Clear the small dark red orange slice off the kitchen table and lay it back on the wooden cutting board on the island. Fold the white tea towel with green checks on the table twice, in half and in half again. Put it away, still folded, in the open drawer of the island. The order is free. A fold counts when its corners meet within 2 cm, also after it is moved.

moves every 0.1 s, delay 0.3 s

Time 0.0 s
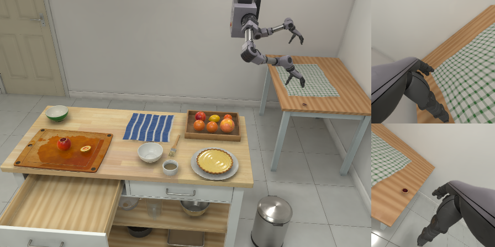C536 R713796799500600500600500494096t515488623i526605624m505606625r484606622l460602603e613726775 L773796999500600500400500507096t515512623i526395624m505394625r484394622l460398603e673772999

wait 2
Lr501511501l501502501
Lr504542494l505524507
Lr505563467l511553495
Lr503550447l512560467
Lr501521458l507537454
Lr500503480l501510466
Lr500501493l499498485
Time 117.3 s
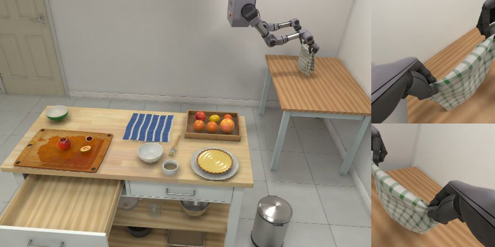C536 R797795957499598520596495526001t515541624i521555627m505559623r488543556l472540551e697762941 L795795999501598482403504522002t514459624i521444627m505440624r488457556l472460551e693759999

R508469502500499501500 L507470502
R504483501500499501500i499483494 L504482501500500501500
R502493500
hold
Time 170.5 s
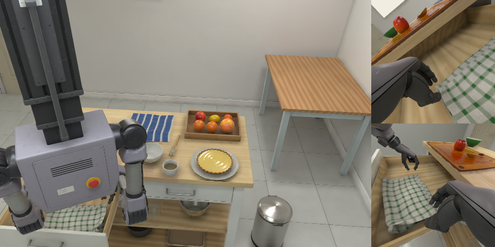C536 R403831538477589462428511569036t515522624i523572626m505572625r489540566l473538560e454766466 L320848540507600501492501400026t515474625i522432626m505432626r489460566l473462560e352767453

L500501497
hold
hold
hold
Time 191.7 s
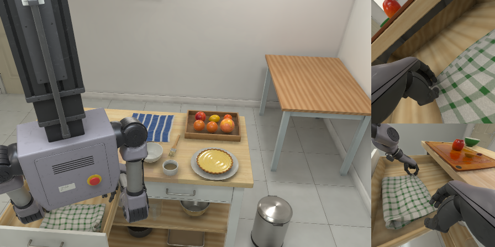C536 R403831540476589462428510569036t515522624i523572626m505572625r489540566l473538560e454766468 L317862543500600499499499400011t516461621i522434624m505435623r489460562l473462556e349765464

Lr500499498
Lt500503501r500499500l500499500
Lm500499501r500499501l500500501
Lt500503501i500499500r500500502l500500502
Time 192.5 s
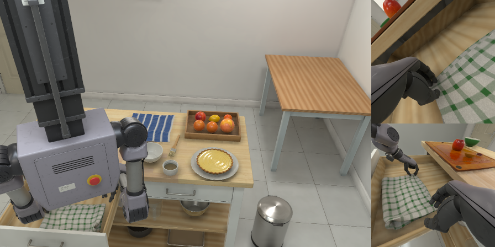C536 R403831540476589462428510569036t515522624i523572626m505572625r489540566l473538560e454766468 L317862543500600499499499400017t516467623i522434625m505435625r488459560l473462555e349765464

Ll500500502
L500499500
L500497500r500500501l500500501
L500495500
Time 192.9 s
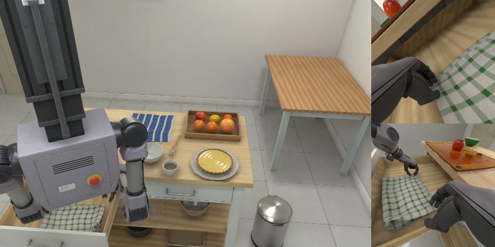C536 R403831540476589462428510569036t515522624i523572626m505572625r489540566l473538560e454766468 L317862543500600499499499400018t515468624i522434625m505435625r489460563l473462557e349765464

L500491500
L500486500t500504500m500499500r500500502l500500501
L499482502500501500500t500507500i500497500m500496500
L495479507500504500500t500507500i500496501m500495500l500500501
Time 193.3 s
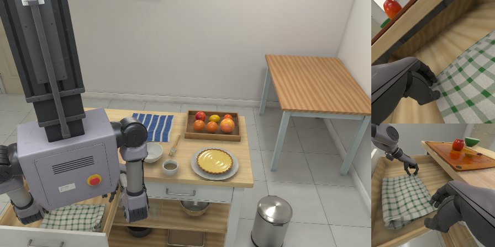C536 R403831540476589462428511569036t515522624i523572626m505572625r489540566l473538560e454766468 L317860543500600499499499400019t515469624i522434625m505435625r489460564l473462558e350766463

L491478514501505500500
L489480520
L492485519500501500500
L496493511
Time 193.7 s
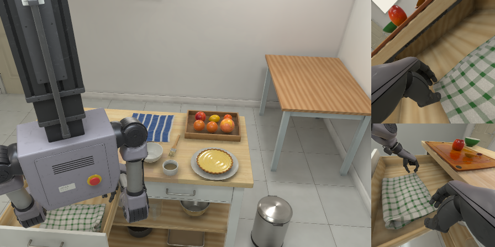C536 R403831540477589462428511569036t515522624i523572626m505572625r489540566l473538560e454766468 L316853545500600499495499400030t515475624i523430625m505431625r489460566l473462559e350766461

hold
hold
L500500500
L500500500
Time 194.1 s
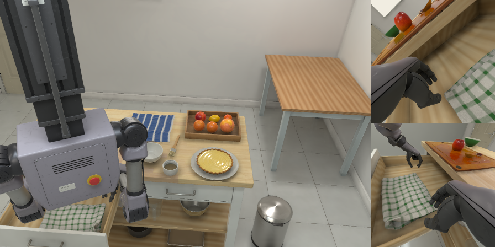C536 R403831540476589462428510569036t515522624i523572626m505572625r489540566l473538560e454766468 L313847551500600500493500400032t515476624i523430626m505430625r489460566l473462559e348765465

L498500498500499500500 B500500498
L496500496 B500500494
L494500494500498500500 B500500491
L493500492500498500500 B500500488
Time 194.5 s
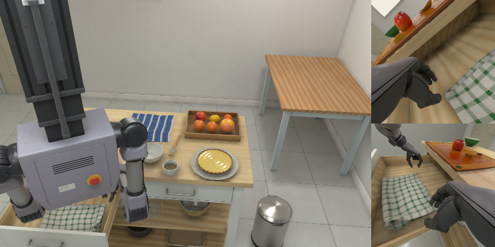C536 R403831540476589462428510569036t515522624i523573626m505572625r489540566l473538560e454766468 L313848551500600500494500400032t515476624i523430626m505430625r489460566l473462559e348765465

L491500490500497500500 B500500485
L489500489500497500500 B500500483
L488500488500496500500 B500500481
L486500486500496500500 B500500479
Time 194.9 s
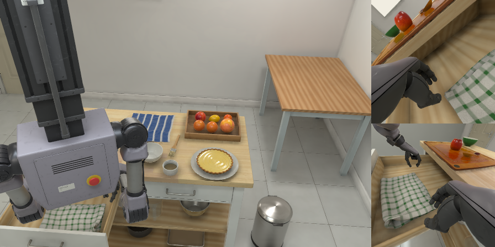C536 R406831540475589463430510571036t515522624i523572626m505572625r489540566l473538560e455766466 L313847551500600500493500400032t515476624i523430626m505430625r489460566l473462559e347766464

L486501484500495500500 B500500477
L485500485500495500500 B500500476
L486500485500496500500 B500500476
L484500485500496500500 B500500476
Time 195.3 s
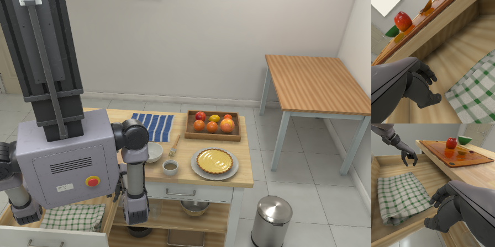C536 R410831540473589464434510575036t515522624i523572626m505572625r489540566l473538560e455766463 L313848551500600500493500400032t515476624i523430626m505430625r489460566l473462559e345767463

L485500484500495500500 B500500476
L486500485500495500500 B500500478
L487500486500496500500 B500500479
L488500488500497500500 B500500481
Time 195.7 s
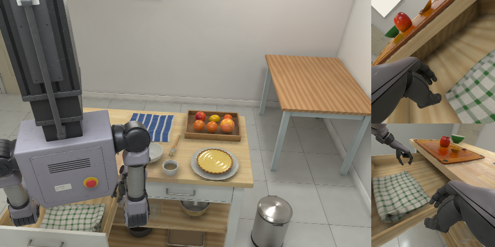C536 R416831539471589466440510579036t515522624i523572626m505572625r489540566l473538560e456766460 L313848551500600500493500400032t515476624i523430626m505430625r489460566l473462559e343767461

L489500490500497500500 B500500483
L491500490500497500500 B500500485
L493500492500498500500 B500500488
L494500495500498500500 B500500491
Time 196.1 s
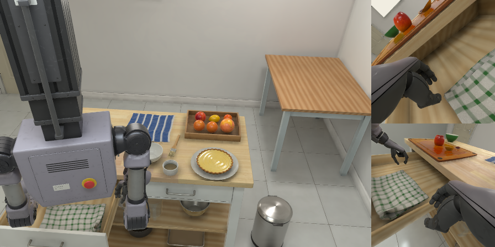C536 R421831539469589468445510583036t515522624i523572626m505572625r489540566l473538560e456766457 L314847552500600500493500400032t515476624i523430626m505430625r489460566l473462559e340768460

L496500497 B500500494
hold
hold
hold
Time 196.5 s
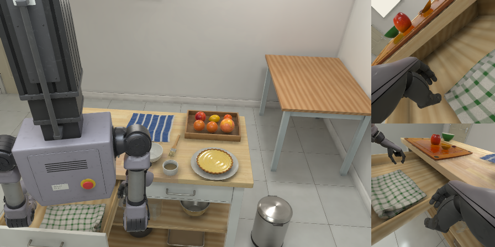C536 R424831538468589469447510584036t515522624i523572626m505572625r489540566l473538560e456766456 L314847552500600500493500400032t515476624i523430626m505430625r489460566l473462559e339768460

hold
L501500499500494500500
L502501498500488500500
L504502497499484500500
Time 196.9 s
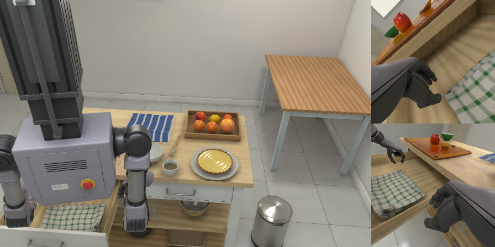C536 R424831538468589469447510584036t515522624i523572626m505572625r489540566l473538560e456766456 L314847552500600500493500400032t515476624i523430626m505430625r489460566l473462559e339768459

L503502497499483500500
L503502497500482500500
L503502496500482500500
L504502497500481500500
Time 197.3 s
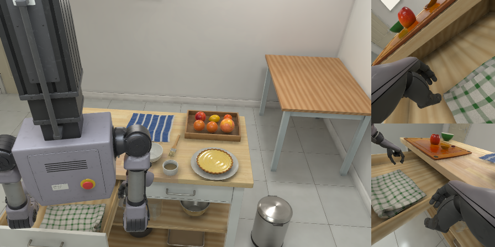C536 R424831538468589469447511584036t515522624i523572626m505572625r489540566l473538560e456766456 L315848551500600499510499401032t515476624i523430626m505430625r489460566l473462559e344768458

L504502498499481500500
L504502498499481500500
L504501498500482500500
L503501497500482500500
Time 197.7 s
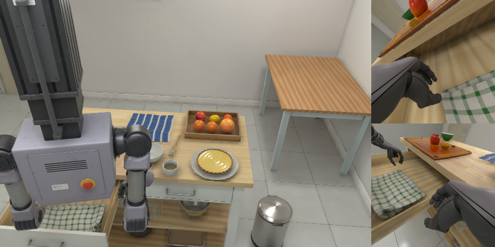C536 R424831538468589469447511584036t515522624i523572626m505572625r489540566l473538560e456766456 L316849549501600499536498407032t515476624i523430626m505430625r489460566l473462559e350768458

L503502497500481500500
L503503498500481500500
L503503498499481500500
L503503497499481500500
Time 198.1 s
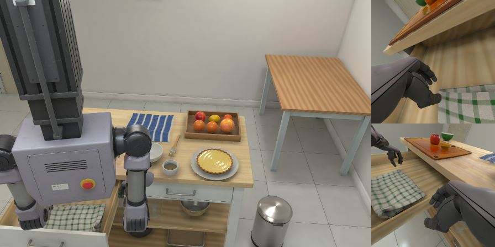C536 R424831538468589469447511584036t515522624i523572626m505572625r489540566l473538560e456766456 L317849548502600498559498419032t515476624i523430626m505430625r489460566l473462559e354768459

L503503497499481500500
L504505496500482499500
L505507497500482499500
L505509497499481499500
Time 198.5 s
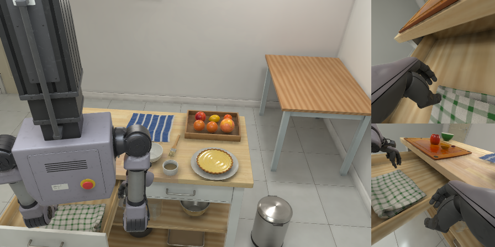C536 R424831538468589469447510584036t515522624i523573626m505572625r489540566l473538560e456766456 L319850547502600498578497438032t515476624i523430626m505430625r489460566l473462559e357768462

L504509497499481499500
L504509498499483498500
L504508497499486498500
L502504499500492499500
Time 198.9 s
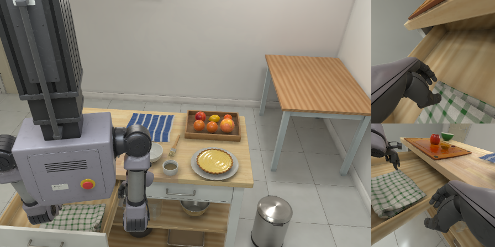C536 R424831538468589469447511584036t515522624i523572626m505572625r489540566l473538560e456766456 L321853546504600498592496461032t515476624i523430626m505430625r489460566l473462559e359767467

L501501499500497500500
L500500500
hold
L499501501
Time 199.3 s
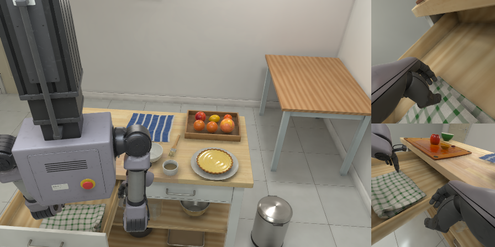C536 R424831538468589469447510584036t515522624i523573626m505572625r489540566l473538560e456766456 L322856545506600499597494477032t515476624i523430626m505430625r489460566l473462559e360767470

L499505500500500501500
L498509500
L498510501500500501500
L497508501
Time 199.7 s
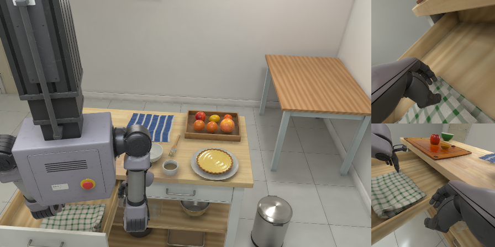C536 R424831538468589469447510584036t515522624i523572626m505572625r489540566l473538560e456766456 L322856545506600499597494477032t515476624i523430626m505430625r489460566l473462559e359767471

L497506501501500501500
L497504501501500502500
L497503501
L498503500500500502500
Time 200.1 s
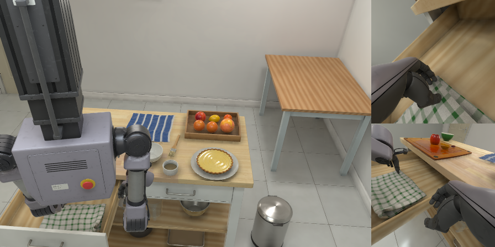C536 R424831538468589469447510584036t515522624i523572626m505572625r489540566l473538560e456766456 L321860545505600499597495477032t515476624i523430626m505430625r489460566l473462559e358766474

L498503500
L499503500
L500502500
Li500499500
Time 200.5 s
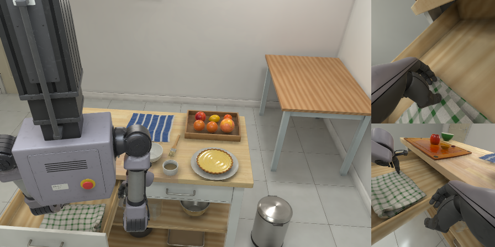C536 R424831538468589469447510584036t515522624i523573626m505572625r489540566l473538560e456766456 L320861546502600499597498477032t515476624i523430626m505430625r489460566l473462559e357766475

hold
hold
L501501499500500501500t500498500i500502500m500501501
Lt500495500i500505500m500504500
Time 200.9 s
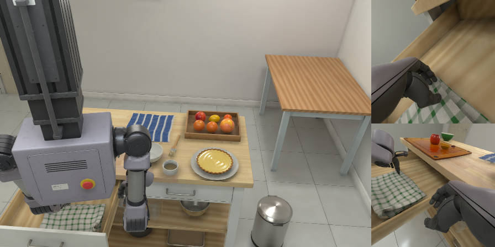C536 R424831538468589469447510584036t515522624i523572626m505572625r489540566l473538560e456766456 L319862546501600500597499477031t515476624i522430625m505430625r489460566l473462559e357766475

L502502499500500501500m500504500
Lt501496499i500502499m500502499
Lt501490498i500505499m500505499r500500498l500500498
L502501499t502484496i499508498m500507498r500500497
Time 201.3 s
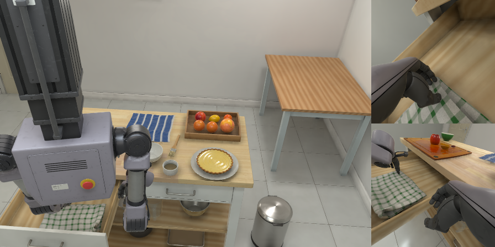C536 R424831538468589469447510584036t515522624i523572626m505572625r489540566l473538560e456766456 L319862546500600500597500477026t515474624i522433625m505432625r489460566l473462559e357766476

Lt501485496m500507498l500500497
Li500506499m500505499r500500497
Lt500498500i500502500m500502500r500500497l500500498
Lt500503502i500500501m500500501l500500498
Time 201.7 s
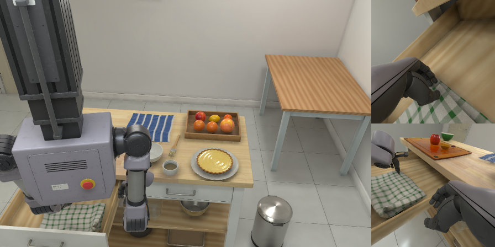C536 R424831538468589469447510584036t515522624i523572626m505572625r489540566l473538560e456766456 L320862546500600500597500477009t516463622i522439624m505438624r489460564l473462558e357766475

Lr500500497l500500498
Lt500503502l500499498
Lt499503501r500499498
Lm500500501r500499500l500499500
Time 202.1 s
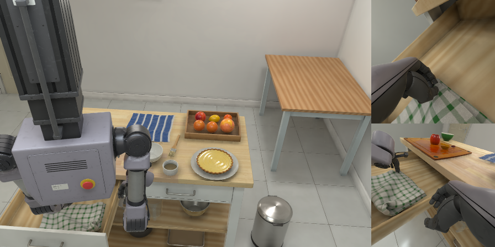C536 R424831538468589469447510584036t515522624i523573626m505572625r489540566l473538560e456766456 L320862546500600500597500477004t516460622i521441624m505440624r489460561l473462555e357766475

Lt499502501r500500502l500500501
Lt500502501r500500503l500500502
Ll500501502
Lr500500502l500501502
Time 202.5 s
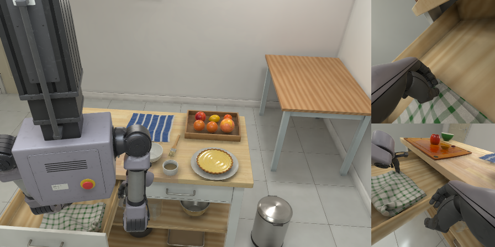C536 R424831538468589469447510584036t515522624i523572626m505572625r489540566l473538560e456766456 L320862546500600500597500477007t515463623i521441624m505440624r488459559l473461554e357766475

L500501500t500501500i500499501r500501502
Lt500505500i500495501m500496501r500501503l500500502
Lt500510501i501491501m500491501r500501503l500500503
L500501500500500499500t500511501i501489501m500490501r500500503l500500503
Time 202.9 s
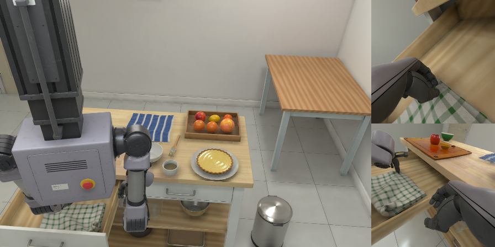C536 R424831538468589469447510584036t515522624i523572626m505572625r489540566l473538560e456766456 L320862546500600500597500477008t515464624i521441624m505441625r489459562l473462556e357766475

Lt500509500i501489500m500491500
Lt500507499i501491500m500493500
Li501493500m500494500
Lt500502500m500496501
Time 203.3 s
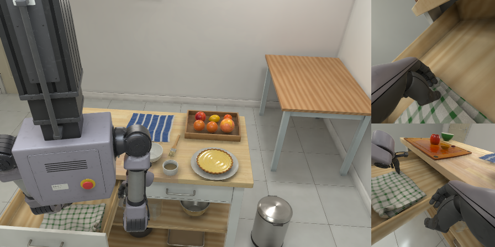C536 R424831538468589469447510584036t515522624i523572626m505572625r489540566l473538560e456766456 L320862546501600500597499477025t515474625i522434625m505433625r489460566l473462559e357766475

Li500495501m500496501
Lt500493499i500501500m500501500r500500499l500500499
Lt501487498i500505500m500505499r500500497l500500497
Lt501483496i499508499m500508498
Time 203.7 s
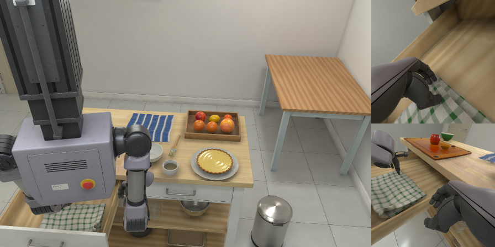C536 R424831538468589469447510584036t515522624i523572626m505572625r489540566l473538560e456766456 L320862546501600500597499477035t515478624i523428625m505428625r489460566l473462560e357766475

Lt501488497r500500497l500500498
Lt500496500m500503500r500500497l500500498
Lt500502501i500501500l500500498
Lt500504502m500500501r500500497l500500498
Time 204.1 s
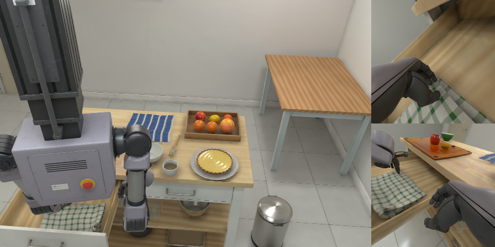C536 R424831538468589469447510584036t515522624i523572626m505572625r489540566l473538560e456766456 L320862546501600500597499477015t516464621i522433624m505434623r489460563l473462557e357766475

Lt500504502m500500501l500499498
Lt500504501m500499501r500499498
L501500500t499503501i500500501r500499500l500499500
L501499500r500499502l500500501
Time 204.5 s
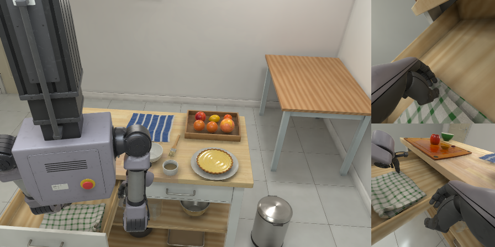C536 R424831538468589469447510584036t515522624i523572626m505572625r489540566l473538560e456766456 L320862546501600500597499477014t516464622i522435624m505436624r489460560l473462554e357766475

L501497499t500502501i500499501m500499501r500500503l500500502
L500494499r500501503l500501502
L500491500500501500500l500501502
L500486500500504501500t500506500i500498500m500497500r500501504l500501504
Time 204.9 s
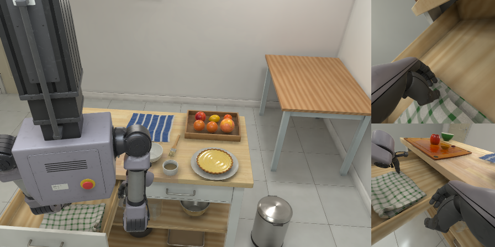C536 R424831538468589469447510584036t515522624i523572626m505572625r489540566l473538560e456766456 L320861546501600500597499477018t515468624i522434625m505435624r488459560l473461554e358766475

L498483500500508501500t500508500i500496500m500495500
L498488500500506500500r500500503
hold
hold
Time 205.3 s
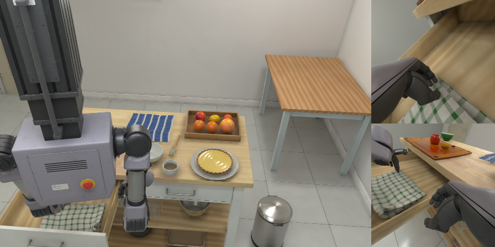C536 R424831538468589469447510584036t515522624i523573626m505572625r489540566l473538560e456766456 L320857546500600500596500473024t515472624i522433625m505433625r489460564l473462558e359767470

hold
L499492499500505500500i500499500
L497483498500510500500t500504500i500496500m500496500
L496474497500515500500t500508500i501492500m500492500
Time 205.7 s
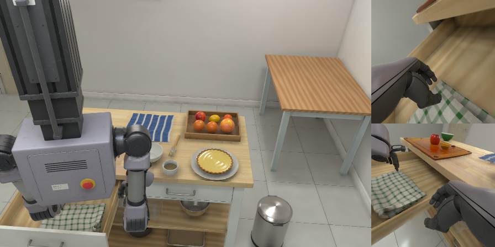C536 R424831538468589469447510584036t515522624i523572626m505572625r489540566l473538560e456766456 L320855546500600500595500470032t515477624i523430625m505430625r489460566l473462559e359767469

L495469496500518500500t500510500i501490500m500490500
L493466495500519500500t500511500i501489500m500489500
L491465494500520500500t500511500i501489500m500489500
L490468493501520500500t500509500i501492500m500492500
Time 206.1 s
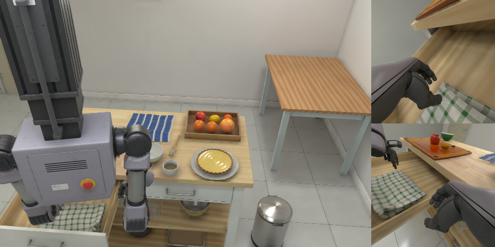C536 R424831538468589469447511584036t515522624i523572626m505572625r489540566l473538560e456766456 L319847545500600500589500455043t515482624i523424626m505424625r489460566l473462559e360768459

L489470492502520500500
L487472490503519500500
L486472489503519500500
L485472489503520500500
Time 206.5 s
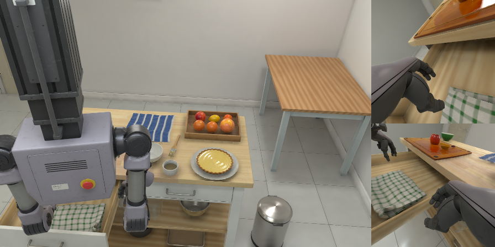C536 R424831538468589469447510584036t515522624i523572626m505572625r489540566l473538560e456766456 L315833542501600501573500432067t515494624i524412626m505412625r489460566l473462559e357768448

L485472489502520500500
L487475490502517499500
L490481493502513499500
L495490496
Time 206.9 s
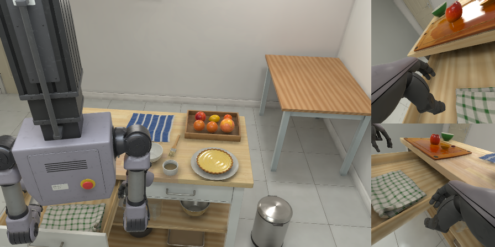C536 R424831538468589469447511584036t515522624i523572626m505572625r489540566l473538560e456766456 L309821538501600505551504414069t515496624i524411626m505411625r489460566l473462559e344766437

L499497499500502500500
hold
L500500500
hold
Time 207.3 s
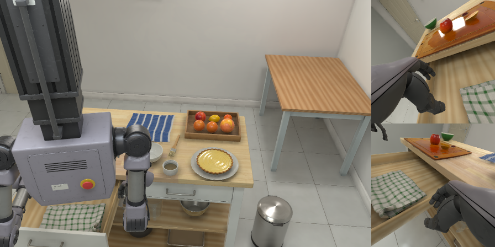C536 R424831538468589469447510584036t515522624i523572626m505572625r489540566l473538560e456766456 L306815536503600507538505407069t515496624i524411626m505411625r489460566l473462559e335763432

hold
hold
hold
hold
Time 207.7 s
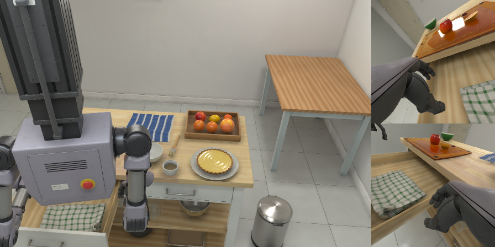C536 R424831538468589469447510584036t515522624i523572626m505572625r489540566l473538560e456766456 L306815536503600506537505407069t515496624i524411626m505411625r489460566l473462559e335763432

hold
hold
hold
hold
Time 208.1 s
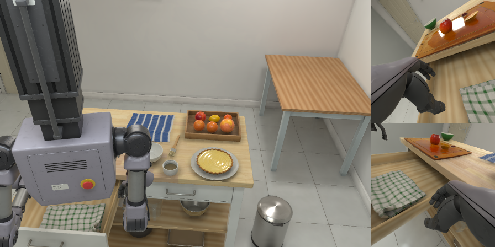C536 R424831538468589469447510584036t515522624i523572626m505572625r489540566l473538560e456766456 L306815536503600506538505407069t515496624i524411626m505411625r489460566l473462559e335763432

hold
hold
hold
hold
